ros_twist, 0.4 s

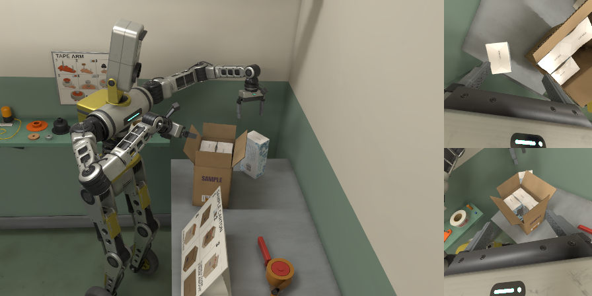R 335 26 466, 9 82 -57, 99 -11 0, 110. L 440 469 365, 14 -15 -98, -58 -82 5, 110. Base. Camera 1122 -1228 1400, -36 74 -56, 88 47 7

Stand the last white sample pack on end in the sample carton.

right_twist: {linear: {x: 0.000, y: 0.000, z: 0.000}, angular: {x: 0.00, y: 0.00, z: 0.00}}
right_gripper: {position: 0.110}
left_twist: {linear: {x: 0.074, y: 0.107, z: -0.154}, angular: {x: 0.16, y: 0.13, z: 0.64}}
left_gripper: {position: 0.110}
cmd_vel: {linear: {x: 0.000, y: 0.000}, angular: {z: 0.000}}
